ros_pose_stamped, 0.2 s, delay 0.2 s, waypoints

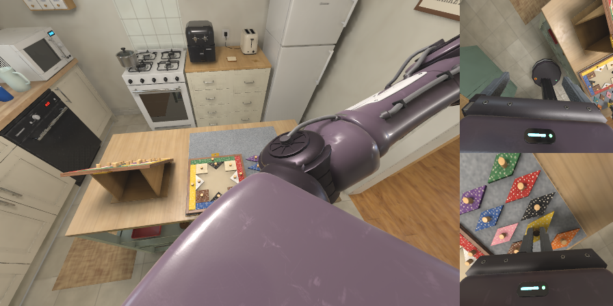R 80 -501 78, 2 -17 -98, -99 -11 0, 13. L 509 224 452, 0 0 -100, 0 -100 0, 110. Base. Head -57 52. Camera 92 -63 719, 33 -51 -79, -84 -54 0
right_pose: {position: {x: 0.0801, y: -0.5015, z: 0.0780}, orientation: {x: 0.742, y: -0.664, z: 0.066, w: 0.058}}
right_gripper: {position: 0.0127}
left_pose: {position: {x: 0.5088, y: 0.2238, z: 0.4520}, orientation: {x: 1.000, y: 0.000, z: 0.000, w: 0.000}}
left_gripper: {position: 0.1100}
base: {forward: 0.0000, left: 0.0000, turn_left: 0.000}
head: {pan: -0.995, tilt: 0.913}

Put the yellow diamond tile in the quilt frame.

right_pose: {position: {x: 0.1743, y: -0.4814, z: 0.0857}, orientation: {x: 0.879, y: -0.469, z: 0.075, w: 0.041}}
right_gripper: {position: 0.0078}
left_pose: {position: {x: 0.5103, y: 0.2218, z: 0.4518}, orientation: {x: 1.000, y: 0.000, z: 0.000, w: 0.000}}
base: {forward: -0.0001, left: -0.0003, turn_left: 0.000}
